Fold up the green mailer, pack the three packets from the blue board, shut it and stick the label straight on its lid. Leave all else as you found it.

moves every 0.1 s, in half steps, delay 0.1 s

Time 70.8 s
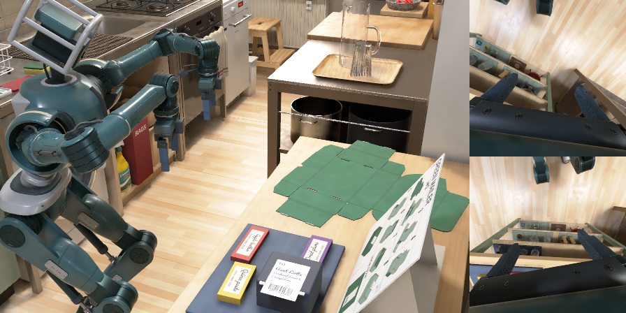C528 R452680585500600500511500599110e414638520 L475687679499600500511500599110e435643740

hold
R500496500 L500494500
R500482500e500482500 L500482500e500482500
R500464500e500464500 L500466500e500464500
R500452500e500456500 L500454500e500456500
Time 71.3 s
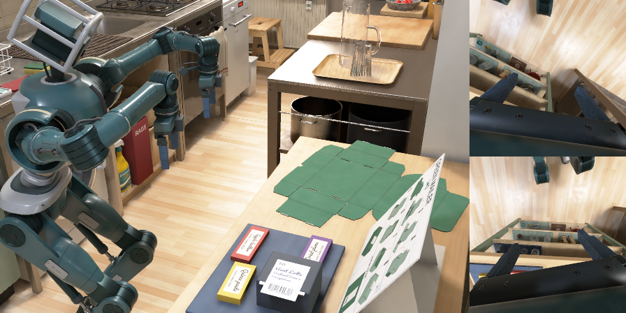C528 R452677585500600500511500599110e414636520 L475683679499600500511500599110e435641740

R500450500e499456502 L500450500e501456498
R500456500e499458502 L500454500e501460498
R500462500e500462500 L500462500e500462500
R500462500e500462500 L500464500e500462500
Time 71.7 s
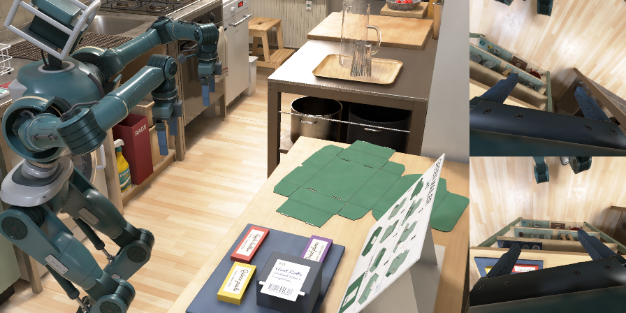C528 R452666585500600500511500599110e414627520 L475673679499600500511500599110e435632740

R500466500e500464500 L500466500e500464500
R500480500e501470498 L500478500e499470502
hold
R500500500
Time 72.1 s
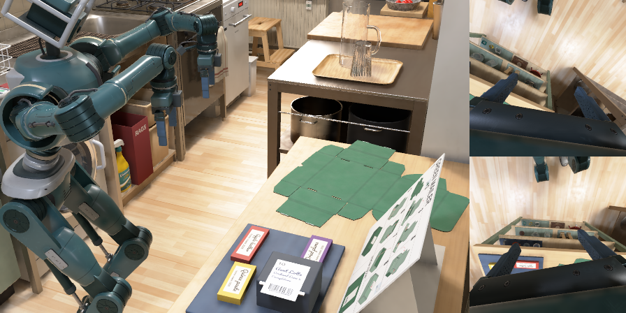C528 R452660585500600500511500599110e414619520 L475667679500600500511500599110e435624740

hold
hold
hold
B501501499
B505504497
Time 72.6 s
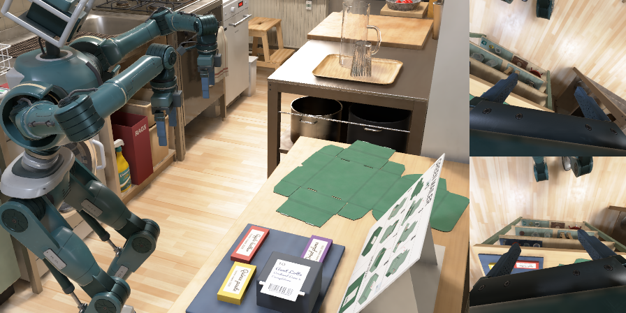C528 R452661585500600500511500599110e414619520 L475667679499600500511500599110e435624740

B511509493
B518515489
B524519485
B530523481
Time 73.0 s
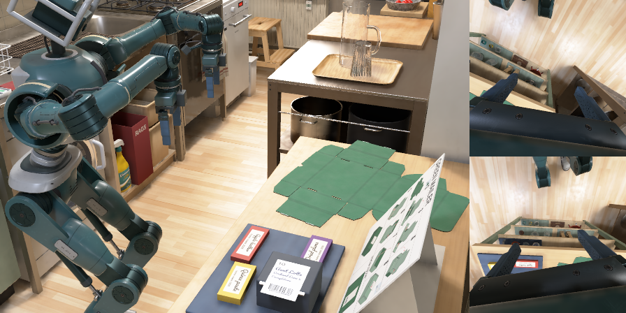C528 R456660586501600500513500599110e417619522 L481667679500600500513500599110e441624742

B535527479
B538530477
B541532474
B543533473
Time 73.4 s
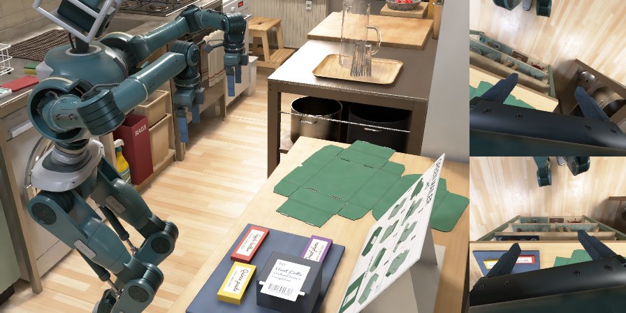C528 R469660590501600500520500598110e426619529 L500667681500600500519500598110e465624746

B546535472
B545535472
B545535472
B544533473
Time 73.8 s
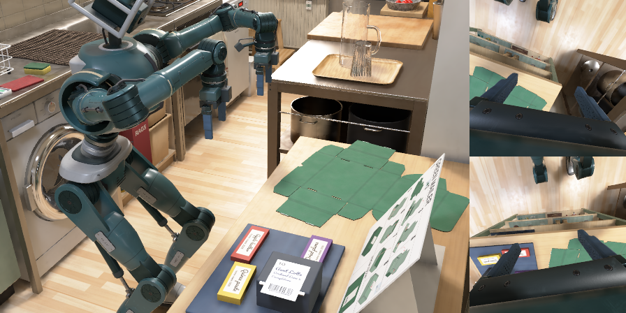C528 R486660593500600500528500596110e438619536 L525667682499600500528500596110e495624749

B541531474
B538529476
B534526479
B529523482
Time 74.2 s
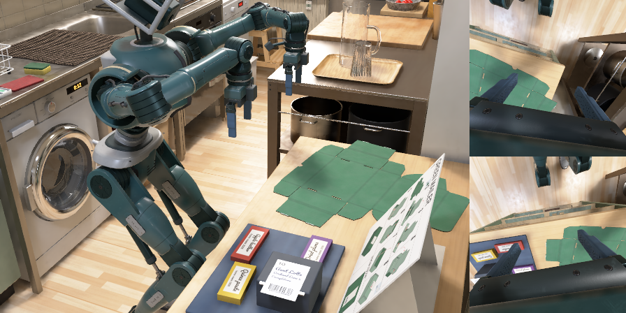C528 R503661595500600500536500593110e450619541 L548667680499600500535500594110e524624750

B523519485
B517514489
B511509493
B505504497
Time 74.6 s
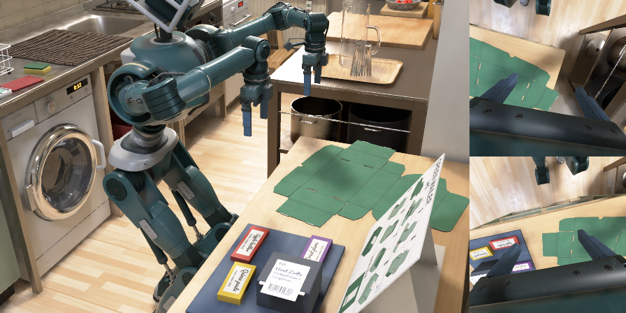C528 R513661595500600500540500592110e457619544 L562668678499600500540500592110e541624749

hold
hold
R536522477498500493460
R571544455494500487460
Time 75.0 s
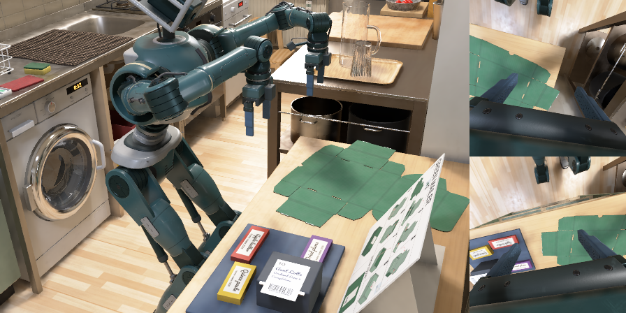C528 R513660595500600500540500591110e458619545 L563667678500600500540500592110e543624749

R585554445493500485460
R585552447493500485460
R585552447493500485460e521518506
R585552445492500482460e521522506
